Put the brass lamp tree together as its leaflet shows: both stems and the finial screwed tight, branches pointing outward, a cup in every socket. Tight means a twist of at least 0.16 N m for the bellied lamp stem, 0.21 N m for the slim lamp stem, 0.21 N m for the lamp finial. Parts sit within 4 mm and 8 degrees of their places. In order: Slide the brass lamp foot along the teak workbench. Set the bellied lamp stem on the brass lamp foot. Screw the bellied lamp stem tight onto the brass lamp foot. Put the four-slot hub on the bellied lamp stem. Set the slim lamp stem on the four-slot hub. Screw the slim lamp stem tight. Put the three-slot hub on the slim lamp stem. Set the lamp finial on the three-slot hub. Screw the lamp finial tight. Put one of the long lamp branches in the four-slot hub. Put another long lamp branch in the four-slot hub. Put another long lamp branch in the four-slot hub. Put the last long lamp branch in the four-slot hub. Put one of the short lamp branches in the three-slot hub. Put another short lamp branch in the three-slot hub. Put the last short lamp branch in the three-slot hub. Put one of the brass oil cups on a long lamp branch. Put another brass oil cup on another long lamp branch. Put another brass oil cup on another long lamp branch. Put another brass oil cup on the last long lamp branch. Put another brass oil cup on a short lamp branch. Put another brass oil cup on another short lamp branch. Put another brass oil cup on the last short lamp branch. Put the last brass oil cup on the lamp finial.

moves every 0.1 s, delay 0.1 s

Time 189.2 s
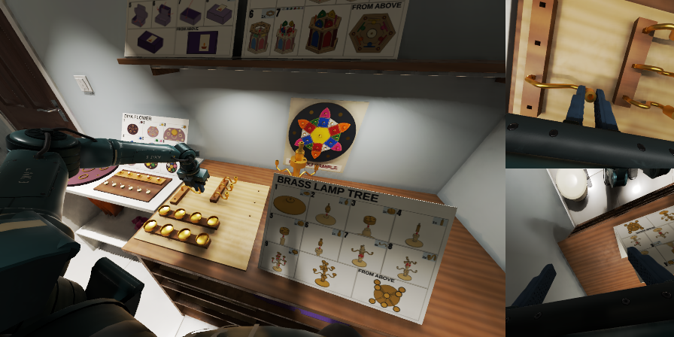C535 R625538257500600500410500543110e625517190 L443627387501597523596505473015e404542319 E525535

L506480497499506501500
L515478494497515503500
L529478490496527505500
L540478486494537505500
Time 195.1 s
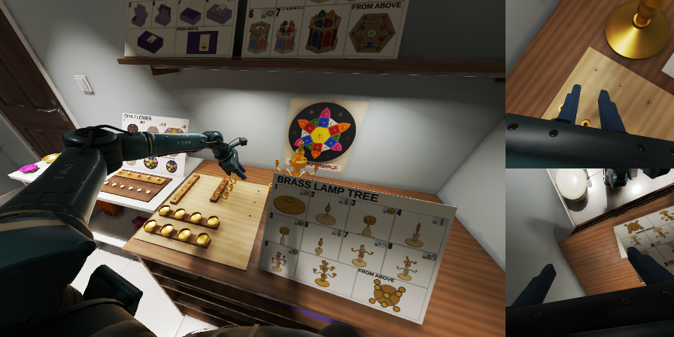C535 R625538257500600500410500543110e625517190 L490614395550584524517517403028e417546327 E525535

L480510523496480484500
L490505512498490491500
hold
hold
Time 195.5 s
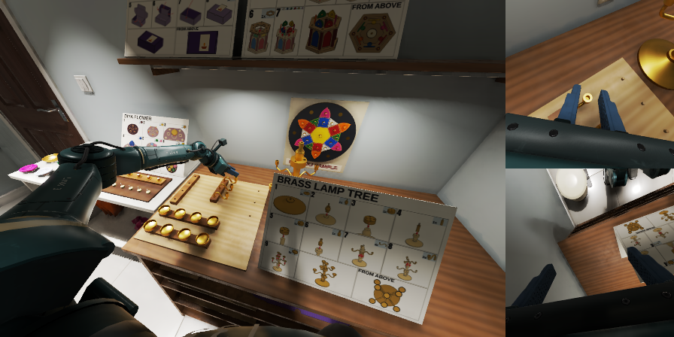C535 R625538257500600500410500543110e625517190 L481618405559572536549503413028e414553324 E525535

hold
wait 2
L501500500
hold
L501500500
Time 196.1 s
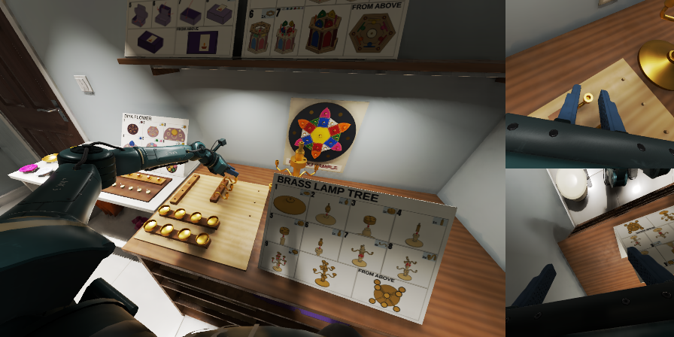C535 R625538257500600500410500543110e625517190 L481618405559572536549503413028e413553324 E525535

hold
hold
L500503500
L500506500
L500511500
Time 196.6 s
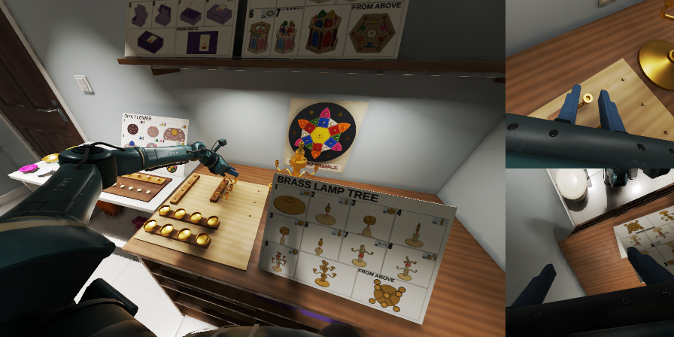C535 R625538257500600500410500543110e625517190 L481619405559572536549504413028e414553324 E525535

L500514500
L500517499
L500515500
L500513500
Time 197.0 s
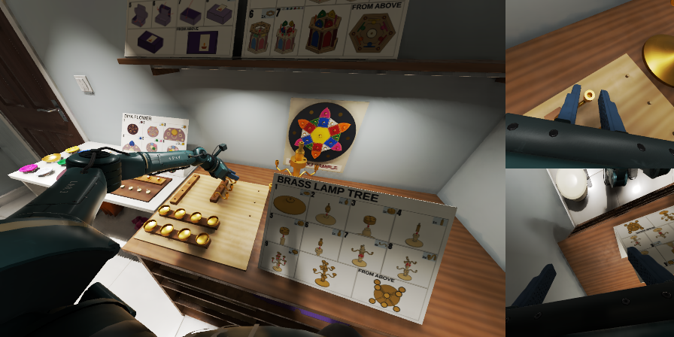C535 R625538257500600500410500543110e625517190 L481625405559572536549503413028e415556324 E525535

L500508500
L500504500
hold
hold
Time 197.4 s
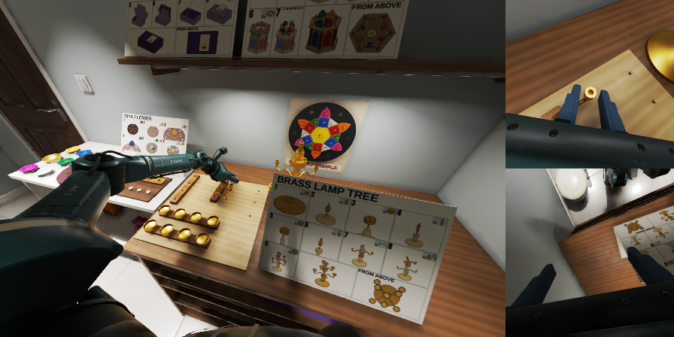C535 R625538257500600500410500543110e625517190 L481628405559572536549503413028e416558325 E525535

L500500500500500500472
hold
hold
hold
L500499500
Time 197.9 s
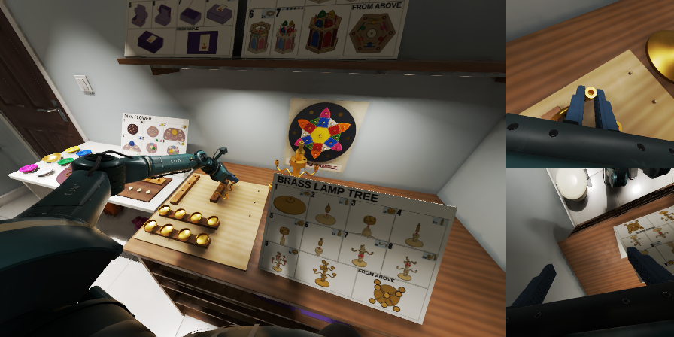C535 R625538257500600500410500543110e625517190 L481628405559572536549503413015e416558325 E525535

L500496500
L500490500
L500484500
L500481500
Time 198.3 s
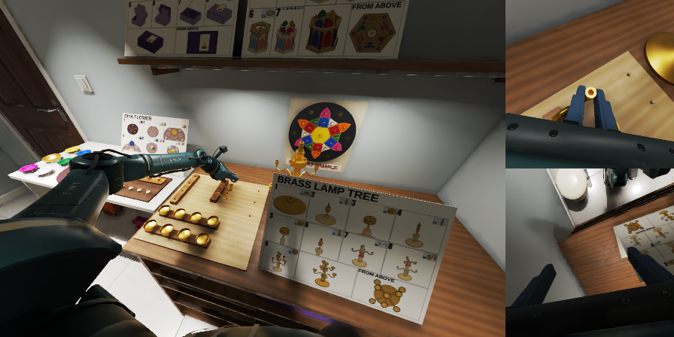C535 R625538257500600500410500543110e625517190 L482625405559572536549503413015e416557324 E525535

L500483499
L500487499
L499493500
hold
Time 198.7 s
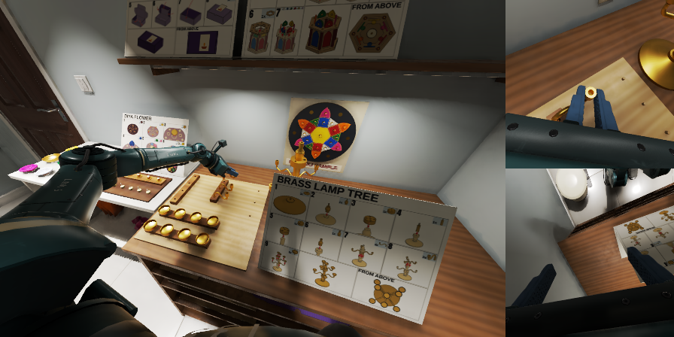C535 R625538257500600500410500543110e625517190 L481619405559572536549504413015e414554324 E525535

hold
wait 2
L501500500
Le499509498
Le498515496
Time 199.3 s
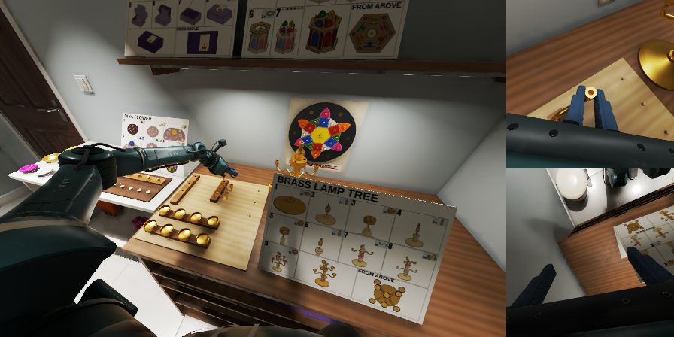C535 R625538257500600500410500543110e625517190 L482619405559572536549504413015e414554324 E525535

Le497517494
Le499515496
Le499514495
Le500514496
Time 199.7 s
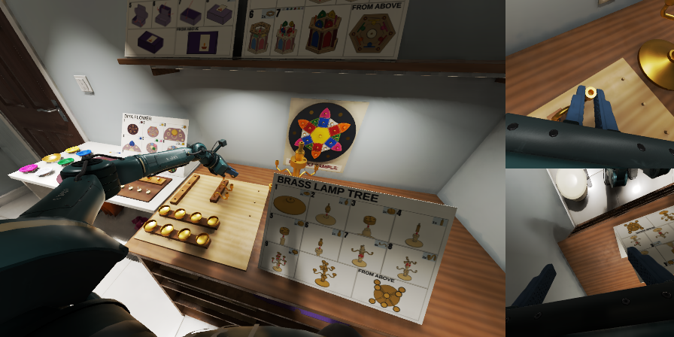C535 R625538257500600500410500543110e625517190 L482619405559572536549503413015e413560322 E525535

Le501515496
L500499500e502515496
Le503516496
Le503515496
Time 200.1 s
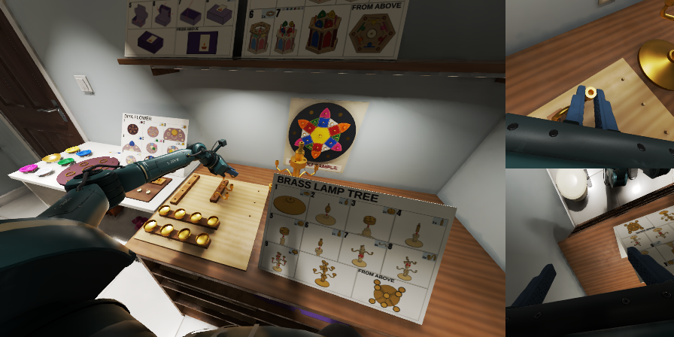C535 R625538257500600500410500543110e625517190 L481619405559572536549503413015e413566321 E525535

hold
hold
hold
L491493495494493501500
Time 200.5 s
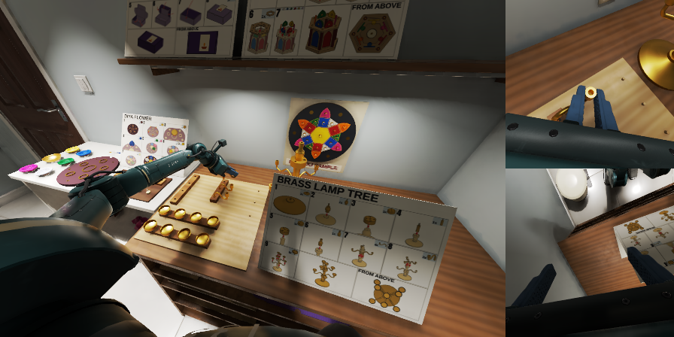C535 R625538257500600500410500543110e625517190 L481619405559572536549503413015e414570320 E525535

L481486490486485503500
L469477484479476505500
L462471480474468506500
L457468478474463508500
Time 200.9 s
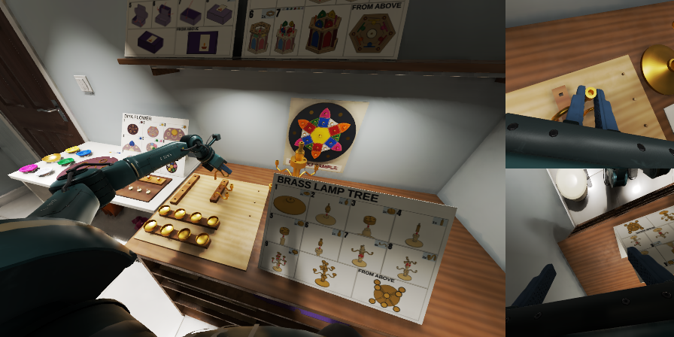C535 R625538257500600500410500543110e625517190 L472612400546583533570489430015e409564319 E525535

L456467477476461509500
L455466476480459510500
L455466476482457512500
L455466476485456513500
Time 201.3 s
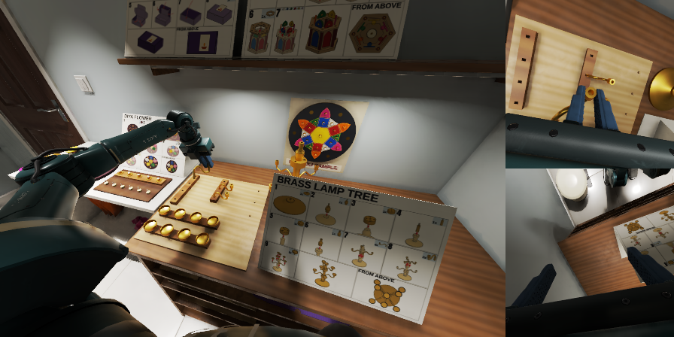C535 R625538257500600500410500543110e625517190 L454598391518596523598486484015e403555317 E525535

L456465477489456514500
L456465477493456515500
L457465477495457516500
L465471481498465514500
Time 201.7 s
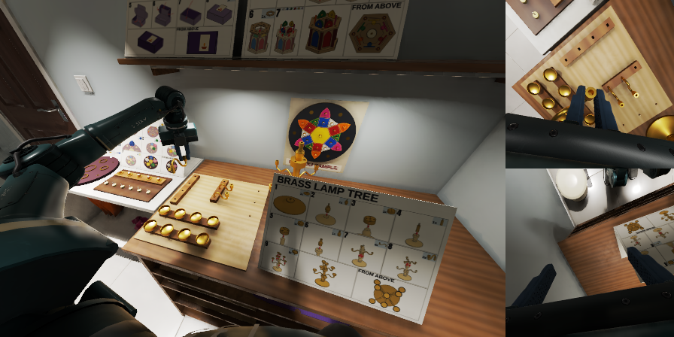C535 R625538257500600500410500543110e625517190 L435583382487598512588507547015e401549316 E525535

L474479486500474512500e498488500
Re500500500 L479483489501479510500e496479497
Re500500499 L480482489501480509500e495471495
L479482488502480509500e495468493
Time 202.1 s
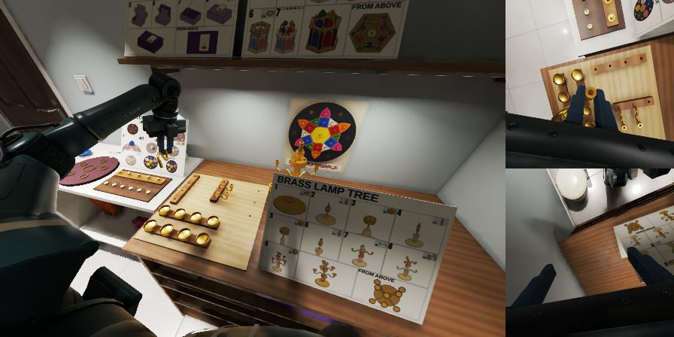C535 R625538257500600500410500543110e625517190 L423573375466594503559519578015e400539315 E525535

L479482488503480510500e496469492
L484486491503486508500e498476494
L493493496501494504500e499488496
hold
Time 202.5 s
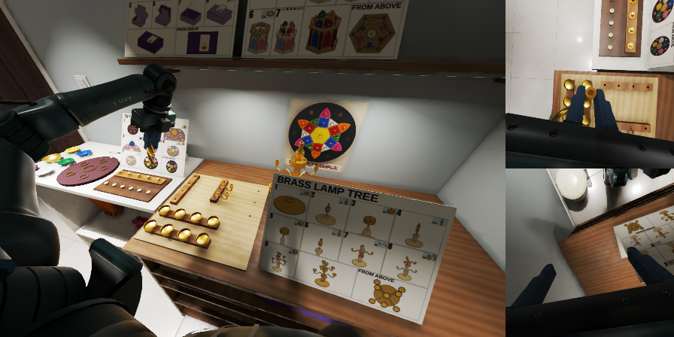C535 R625538257500600500410500543110e625517190 L417567372456590499541521589015e398531313 E525535

hold
hold
L500500500 B500500496
B499499486
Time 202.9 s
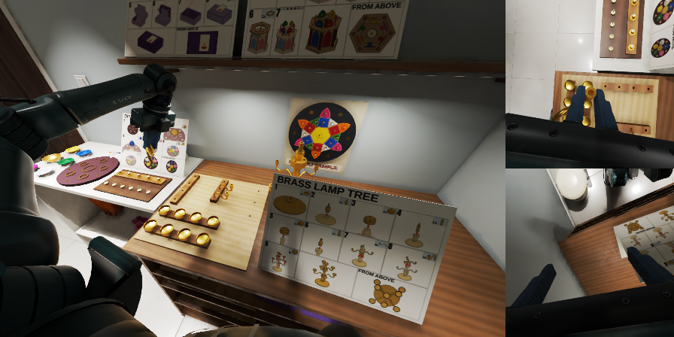C535 R625538257500600500410500543110e625517190 L417567372456590498540522589015e398530312 E525535

B498499473
B497499461
B497498451
B496498440
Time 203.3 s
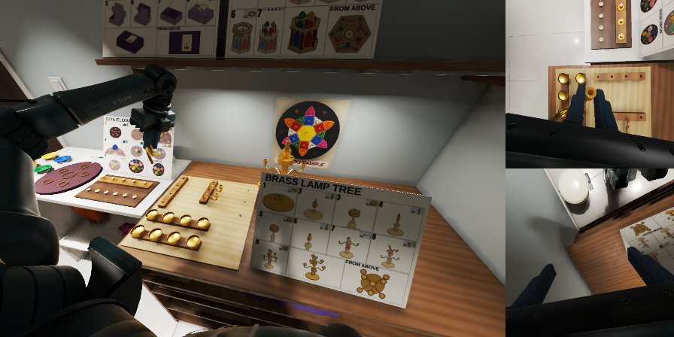C535 R625538257500600500410500543110e625517192 L417567372456590498540522589015e397530311 E525535

B495497433
B495497426
B495497422
B495498420
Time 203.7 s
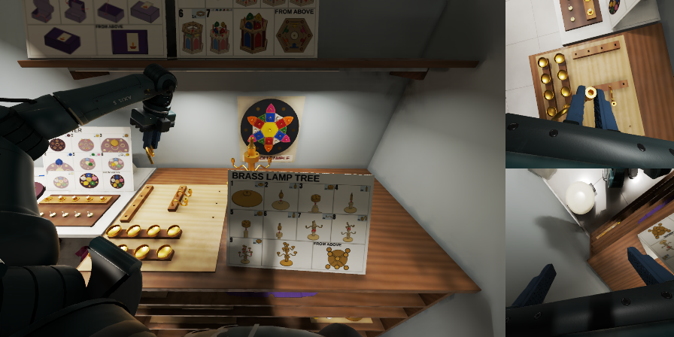C535 R625538257500600500410500543110e626517194 L417567372456590498540522589015e396530310 E525535

B494497420
B494497423
B495497428
B496498434
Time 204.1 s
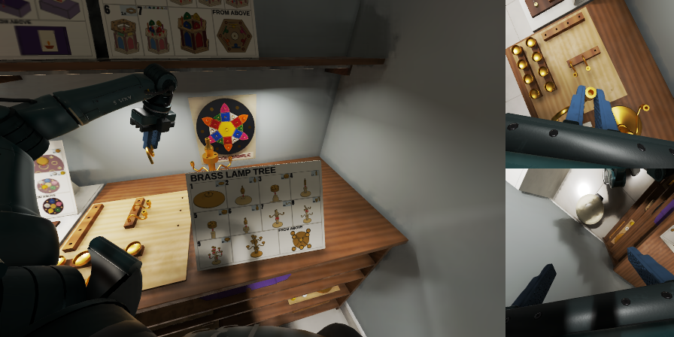C535 R625538257500600500410500543110e625517194 L417567372456590498540522589015e396530310 E525535

B496498442
B497498452
B498499464
B498499476
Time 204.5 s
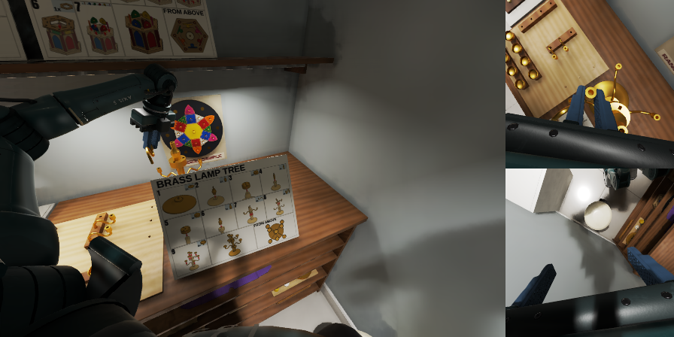C535 R625538257500600500410500543110e625517192 L417567372456590498540522589015e397530311 E525535

B499500488
hold
hold
hold
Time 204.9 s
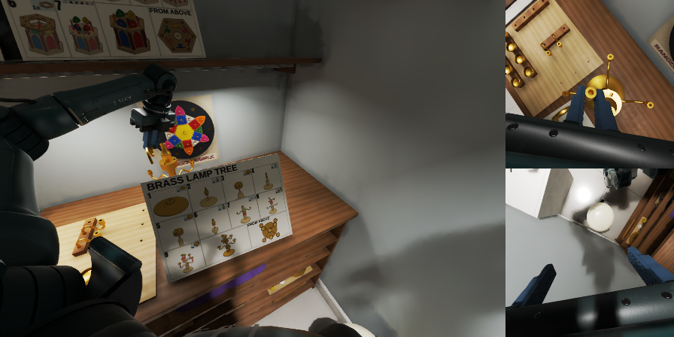C535 R625538257500600500410500543110e625517190 L417567372456590498540522589015e398530313 E525535

hold
hold
hold
L484502498504494503500
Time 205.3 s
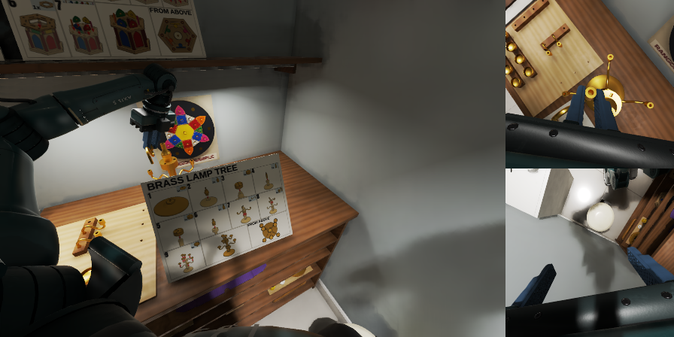C535 R625538257500600500410500543110e625517190 L417567372456590498540522589015e398530312 E525535

L467503496509487507500
L453504496514480511500
L451504502515478513500
L463504519512479514500
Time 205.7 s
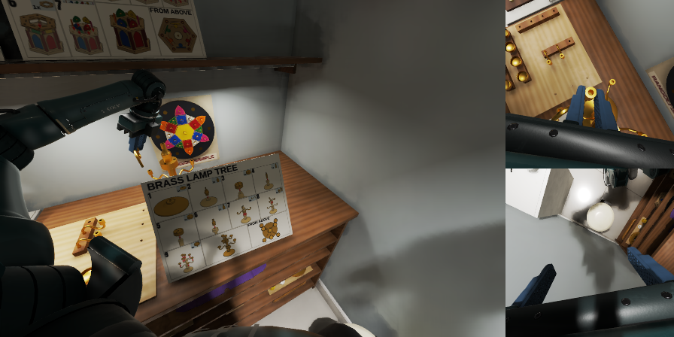C535 R625538257500600500410500543110e625517190 L403569371446584501519511598015e394533308 E525535

L480502537507481513500e530487528
L499497545504483512500
L513492542503485510500
L525492527502488507500
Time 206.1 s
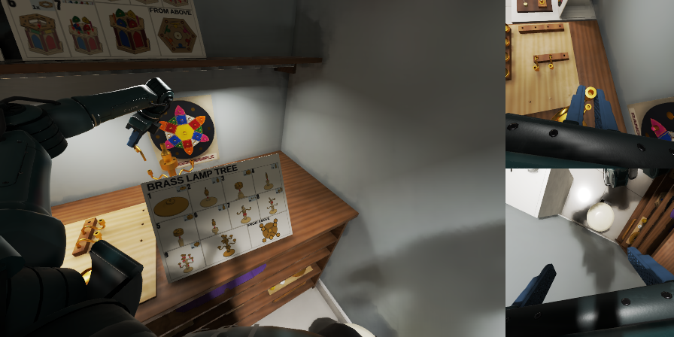C535 R625538257500600500410500543110e625517190 L397568387432573490488502599015e410529321 E525535

L531495512502492505500
L527498500
L518501494
L509502494
